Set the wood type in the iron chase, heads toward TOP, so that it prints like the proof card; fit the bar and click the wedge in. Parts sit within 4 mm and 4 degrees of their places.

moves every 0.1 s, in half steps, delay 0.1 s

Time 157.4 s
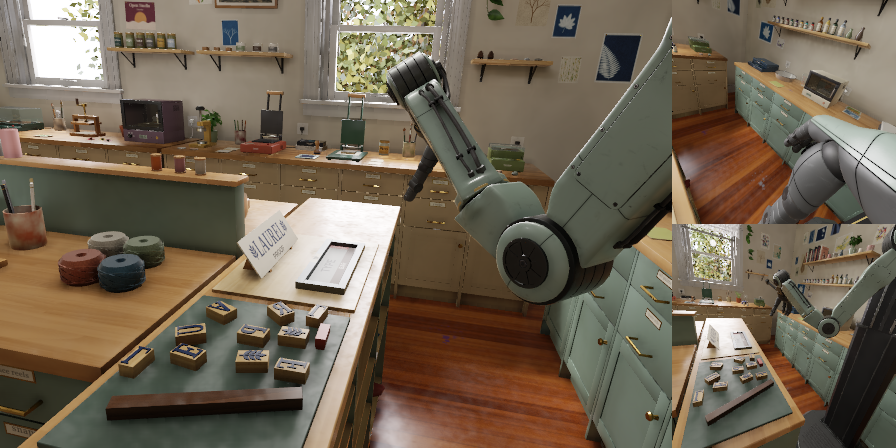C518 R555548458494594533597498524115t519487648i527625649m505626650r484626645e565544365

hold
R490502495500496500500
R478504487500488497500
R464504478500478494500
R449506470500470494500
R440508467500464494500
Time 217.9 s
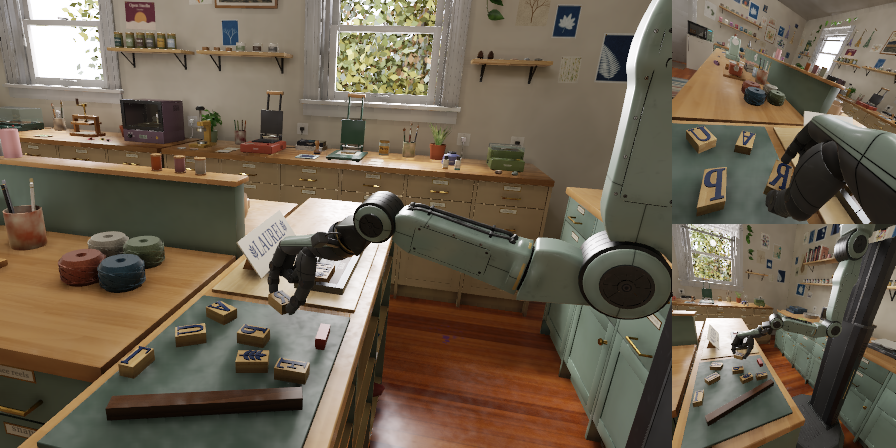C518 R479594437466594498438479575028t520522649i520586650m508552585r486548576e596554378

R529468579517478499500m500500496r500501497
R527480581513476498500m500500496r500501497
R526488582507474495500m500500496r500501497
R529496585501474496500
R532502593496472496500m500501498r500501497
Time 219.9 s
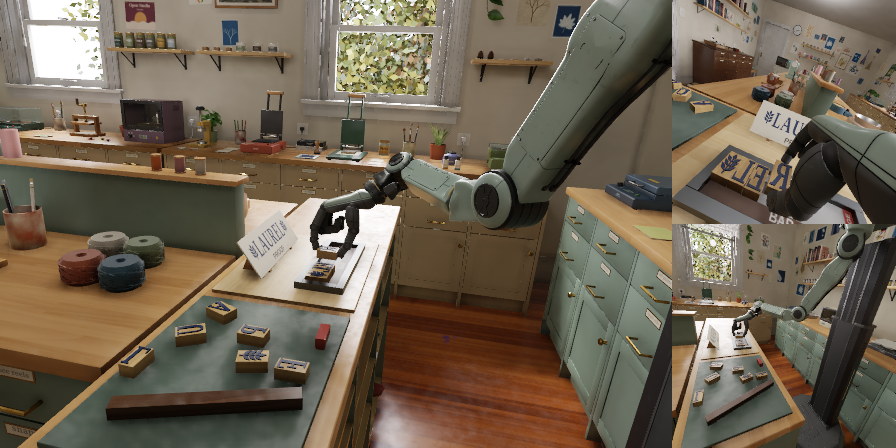C518 R499593493476594475405483526028t519523649i520586650m508554575r486551568e575542424

R499528499499502501500
R497532500
R499528499
R497518497
R497510495
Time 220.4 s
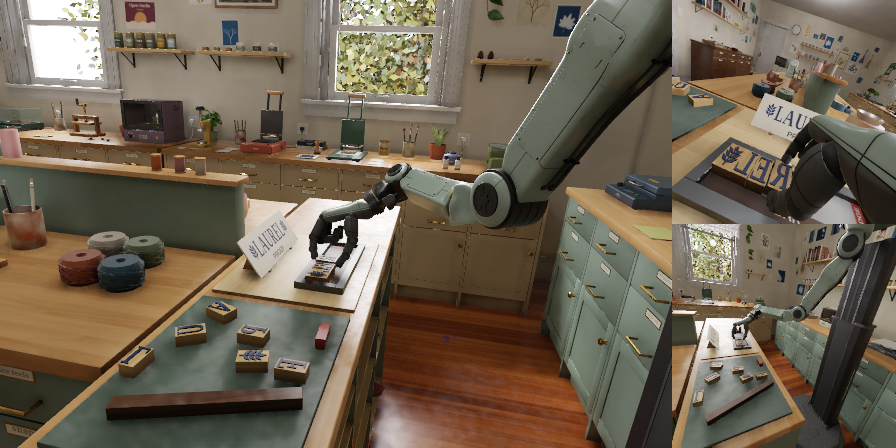C518 R499601493476594475405482527028t519523649i520586650m508554575r486551568e575542425

R497504497
hold
Rt502516497r500501500
hold
Rt501512498i501488498
Rt500504500i500496500
R499504499t499500500i501500500r500499500
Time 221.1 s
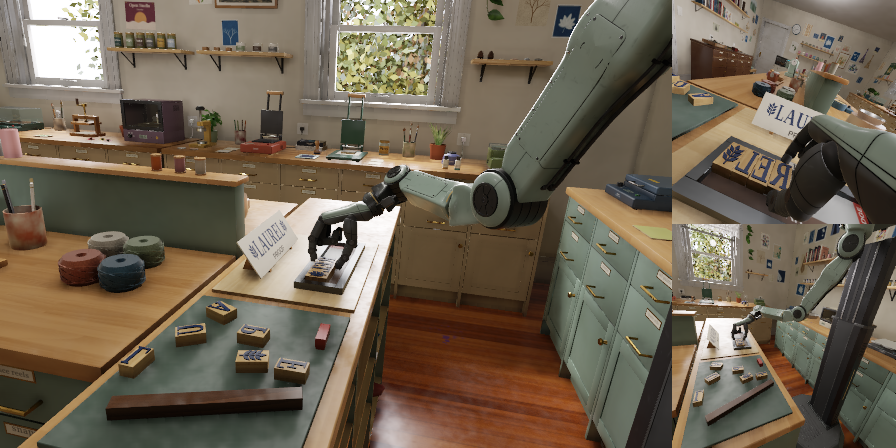C518 R498601492476594475405483527029t519522648i519587650m508554575r486552567e574542425

Rt500499500i501500500
Rt500499500i500500499
Rt500498500i500501500
Rt500496500i500503500
R499500499t499492500i500508500m500499504r500499503
R499494499t499487500i499510500m500499507r500499506
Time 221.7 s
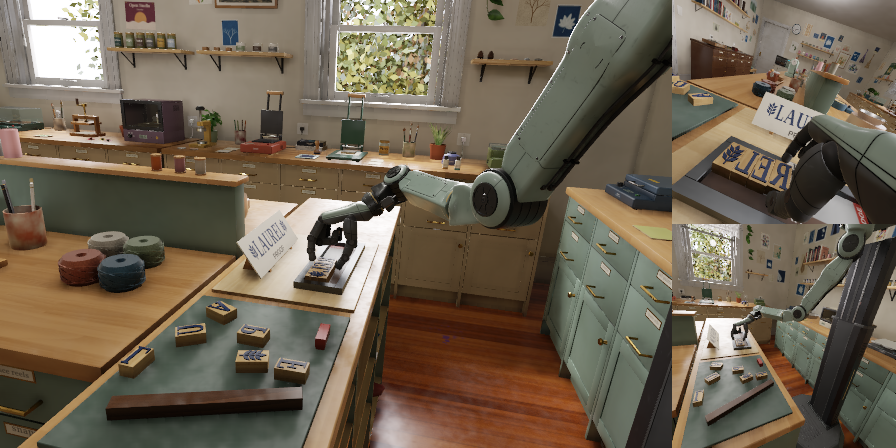C518 R498601492476594475405483527035t520519648i520593650m508553577r486550568e574542425

R497474497500500503500t500485500i500509500m500501508r500498509
R494456489503500503500t500492500m500500507r500499507
R475456456514494505500t500499500i500503500m499500506r500499505
R453466423526488507500t500504500m499499505
R441476404530486508500m500500503r500500502
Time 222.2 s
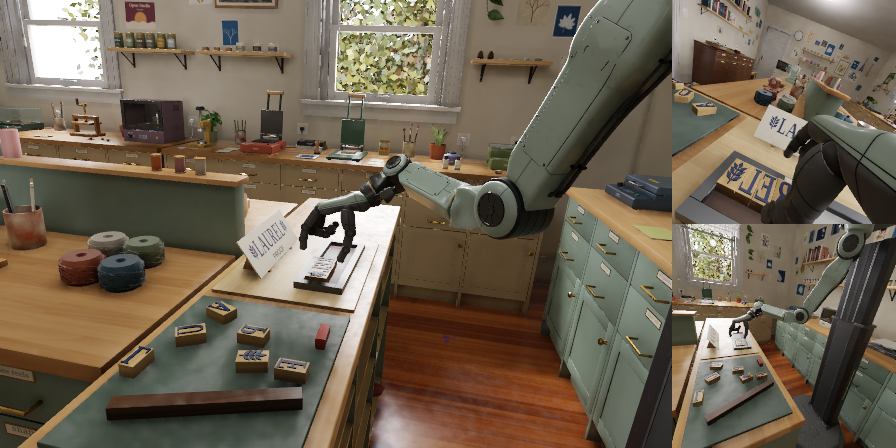C518 R492592484473595484405477521050t519508648i520602650m508553588r486548579e576546415

R439478403532486510500
R438482404530486508500
R439486406527486506500
R439492406524486503500
R439496406523484502500
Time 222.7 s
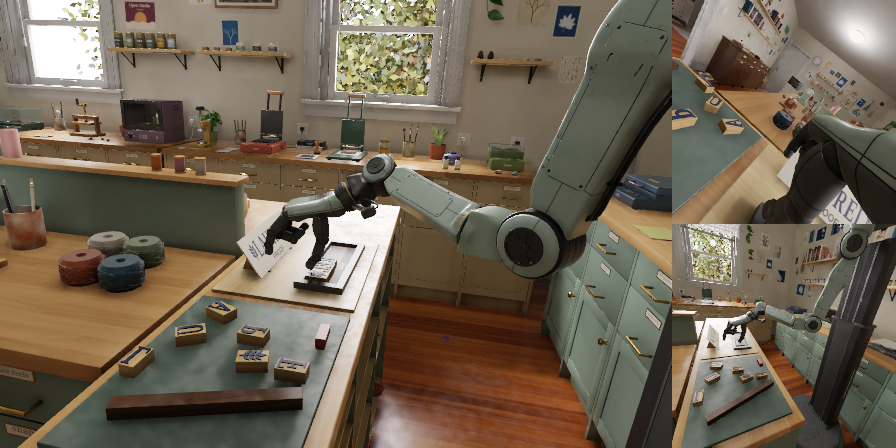C518 R475587459469595507405469500048t519510648i519602650m508553589r486548580e579552396

R438500404520484499500
R437502406518484498500
R438506407515484498500
R438508407514484496500
R438510407512484495500
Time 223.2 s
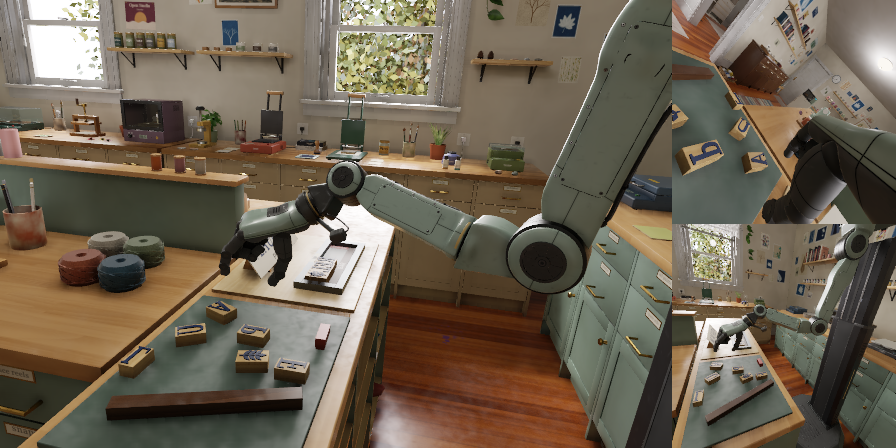C518 R458588434470594519405474481048t519510648i519602650m508553589r486548580e576552389

R438510407512484492500
R440510411511484494500
R445510421510484495500
R463514445507488495500
R480518471
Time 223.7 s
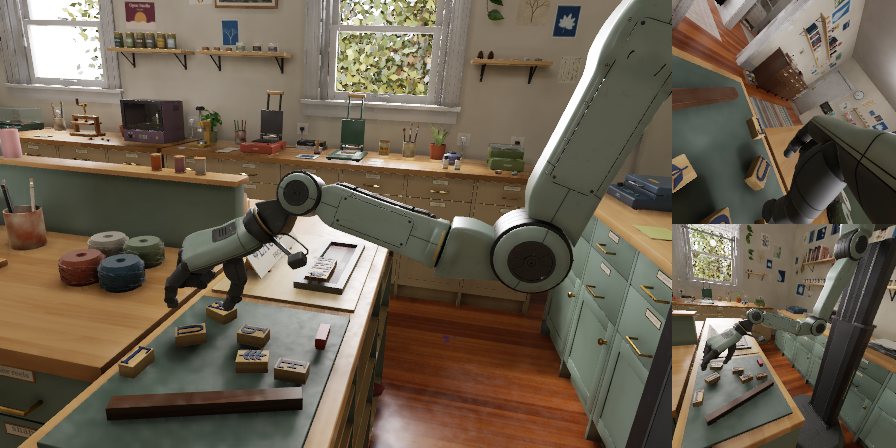C518 R444591412473593525408483466048t519510648i519602650m508553589r486548580e567551387

R492516491
R499508499
hold
hold
hold
hold
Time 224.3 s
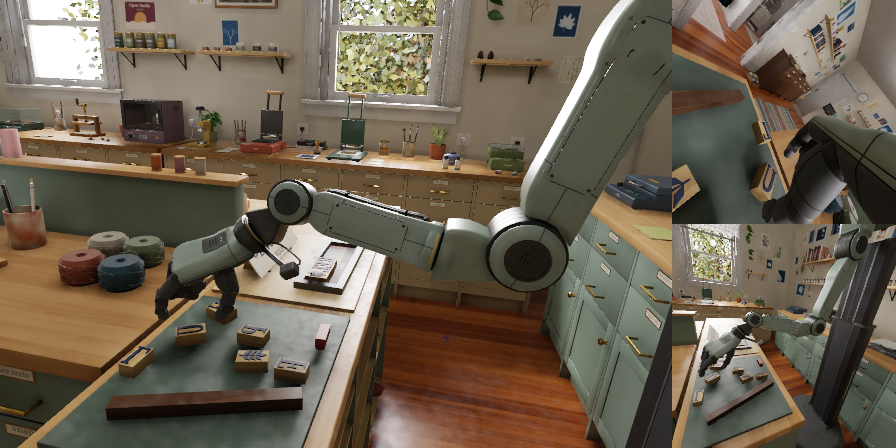C518 R442594411473593525408483465048t519510648i519602650m508553589r486548580e567550387

hold
R497514503t500504500i500497500
R493528502t500506500i500495500
R493532502i500495500
R496532502t500505500i500495500
R499526501t500504500i500495500
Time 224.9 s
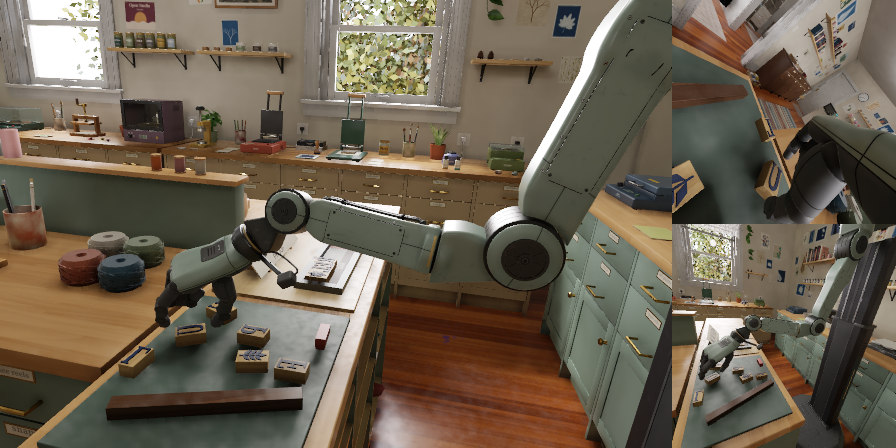C518 R441599411473593525408483465041t519515648i519597650m508553589r486548580e566550388

R500516500t500504500i500495500
R500508500t500504500i500495500
Ri500495500
Rt501504500i500495500
Rt501504500i500495500
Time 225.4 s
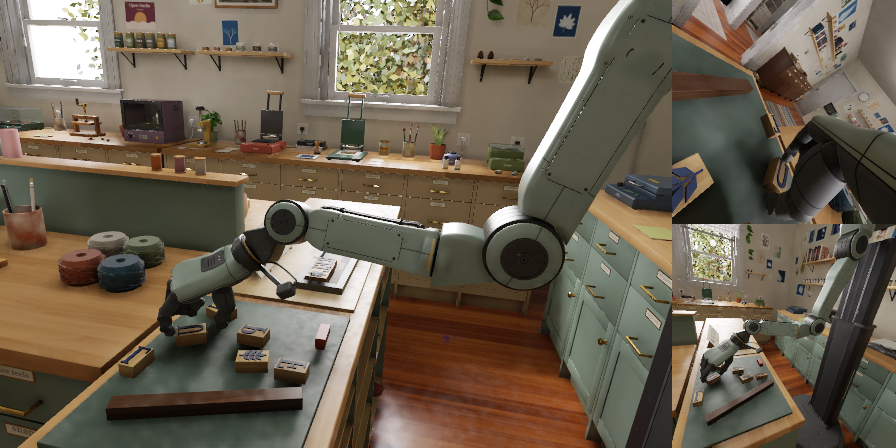C518 R441602411473593525408483466032t518520648i520589650m508553589r486548580e565550388

Ri500495500
R499500499t502504500i501495499m500500499r500500499
R500480500t502510499i501490498m500500496r500500497
R505458507t502516498i502486497r500500496
R523452534499506501500m500500496r500500496
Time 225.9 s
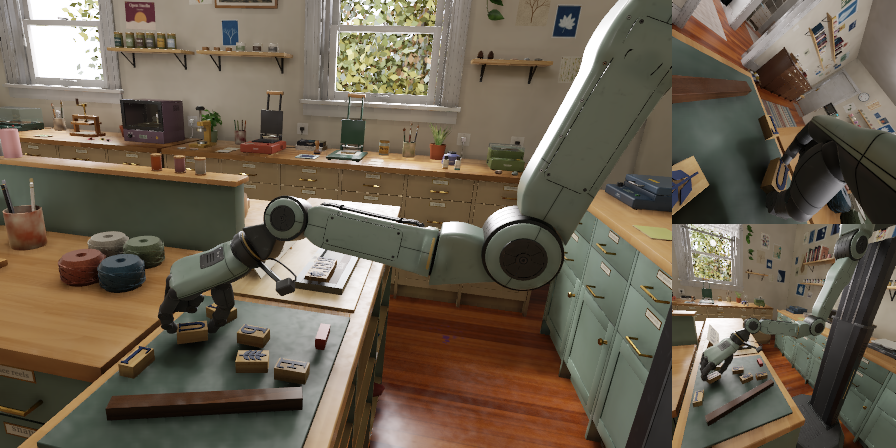C518 R441598412473593525408483465029t519521649i520586650m508553586r486549577e566550388

R545462564496512502500t501517497i502485497m500500496r500500497
R557472583496514502500m500500496r500500497
R560478589495514503500m500500496r500501497
R560484589495516503500
R559486590496516502500t500516497m500500496r500501497
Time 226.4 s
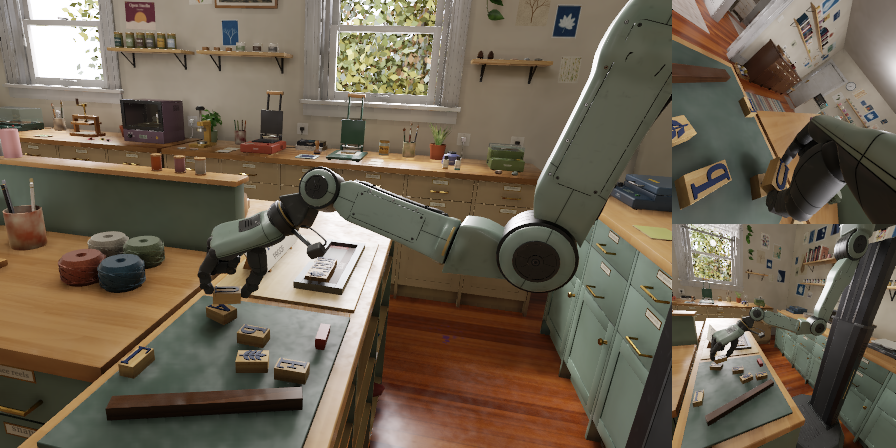C518 R456590433473593524405479478028t519522649i520586650m508553580r486549572e574552390

R559488590499516501500
R560488591499516501500m500501497r500501497
R562492590499518499500
R560494589500518497500
R559498587501518499500r500501499
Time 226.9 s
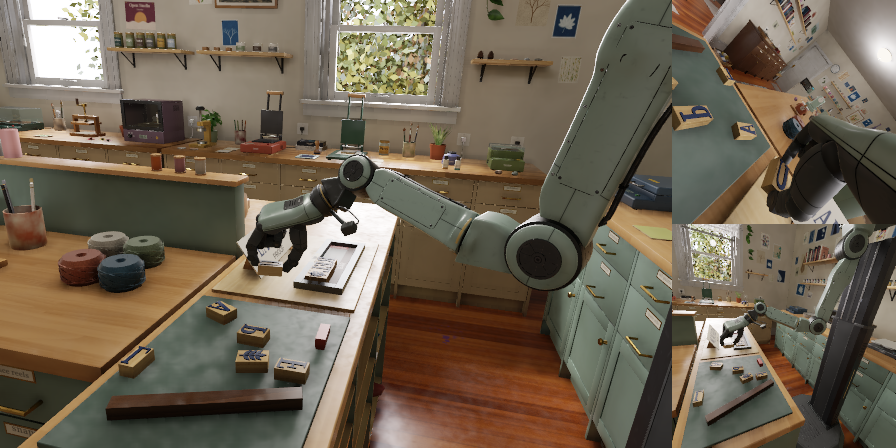C518 R473587458476594526403477494029t518522648i520586650m508554576r486551568e579552393

R559500590503518497500
R560504592503518494500
R559506590503518494500
R557508589504518496500
R557510586505518494500
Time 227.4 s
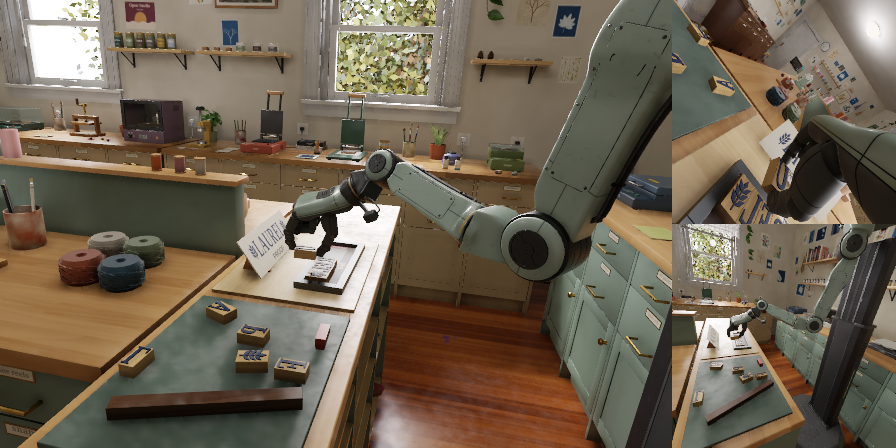C518 R490588483484594530402480509029t518522648i520586650m508554576r486552567e579551398

R557510583505518494500
R551512575505516494500
R533518551504510496500
R516520525
R503516505503502500500
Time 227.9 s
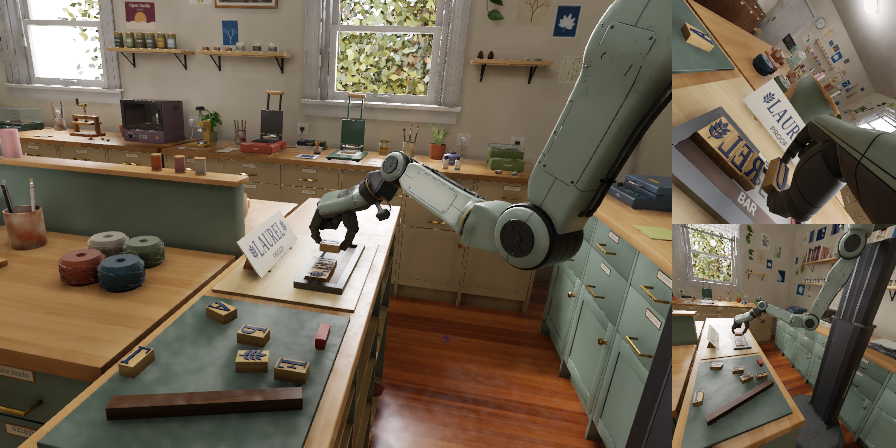C518 R501593499491593534403483520029t518522648i520586650m508554576r486552567e579550404

R499508499
hold
R500500500
hold
hold
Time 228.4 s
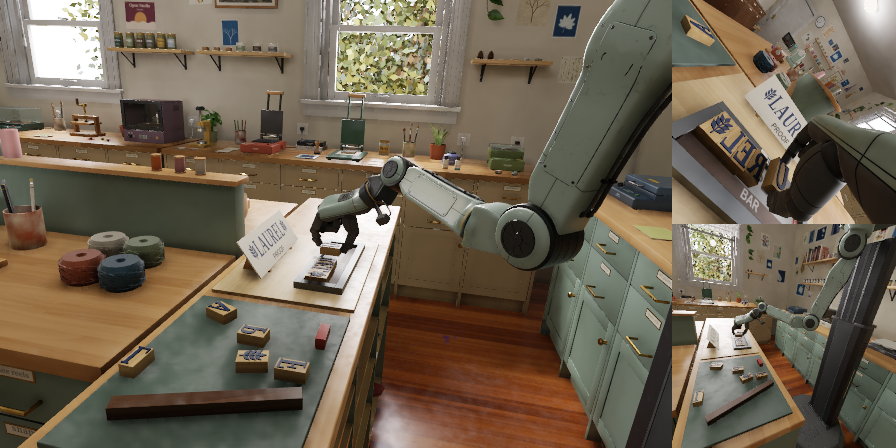C518 R501594499491593535404483520029t518522648i520586650m508554576r486552567e579550403

hold
R499512501501502499500
R497524503
R496528502503502500500
R496526499
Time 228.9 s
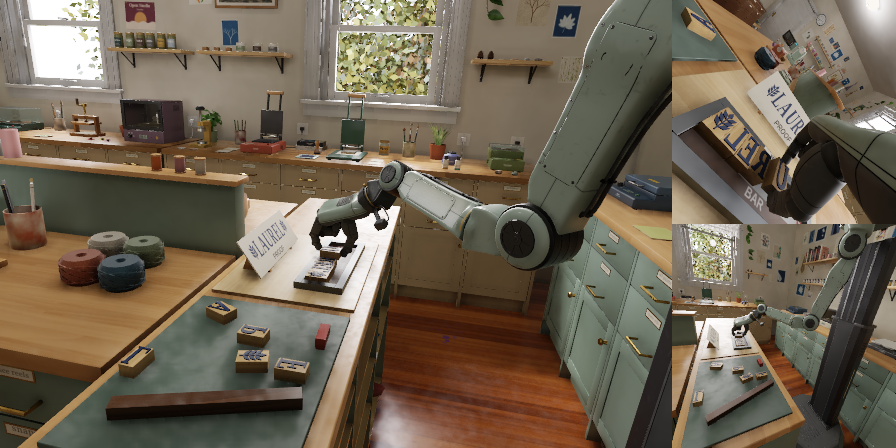C518 R500598500492593536404483521029t518522648i520586650m508554576r486552567e579550403

R498518496
R498510496
hold
hold
hold
R500502500t501508499i501492499
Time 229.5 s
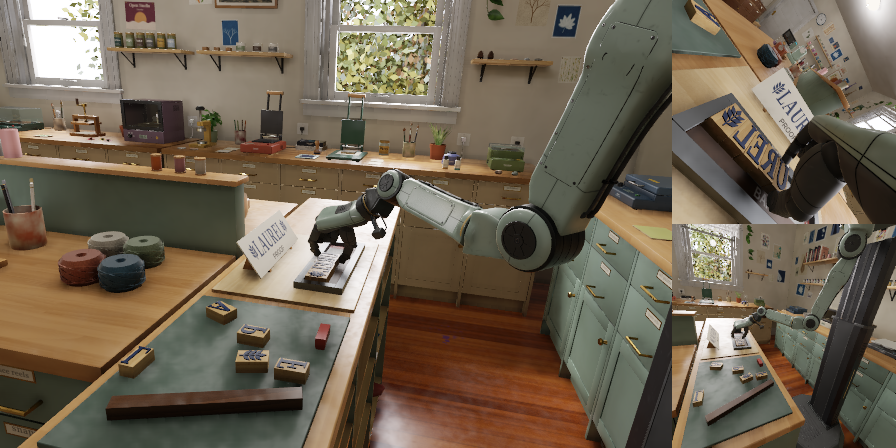C518 R500601499492593537404483521029t518522648i520586650m508554576r486552567e579551402

Rt500501500i500500501
Rt500499500i500501500
hold
Rt500499500i500500499
Rt500499500i500501500
R497500500t500495500i500505500m500500501r500500501
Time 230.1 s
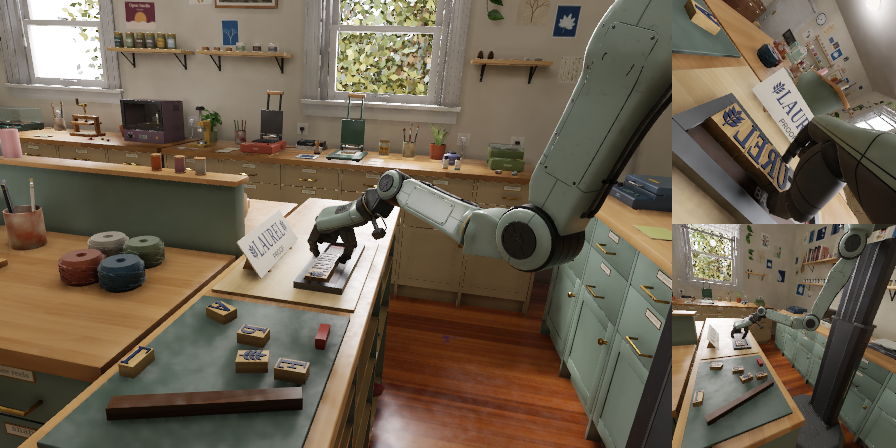C518 R500601499492593537404483521032t518521648i519589650m508554576r486552567e579551402

R496492502t501494500i500506500m500499506r500498505
R496472499500498500500t502494500m500500507r500497508
R492454491500494500500t501499500m500500507r500497508
R475460465499482499500t500502500m500500507r500499506
R457474437497468497500t500503500m500499506r500500504
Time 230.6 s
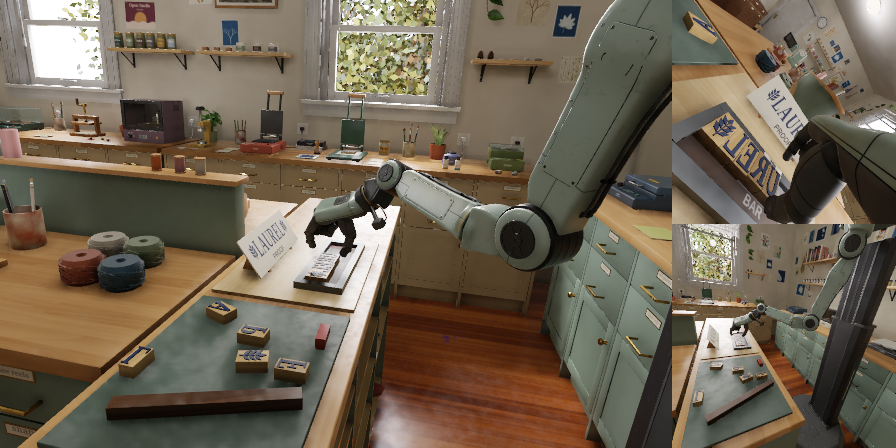C518 R497594496490593536402484515039t519516648i519595650m508553586r486548577e579550403

R448482426496462496500i500499500
R448484426496462499500
R448486426496462499500
R448488426497460500500
R448488426499460499500
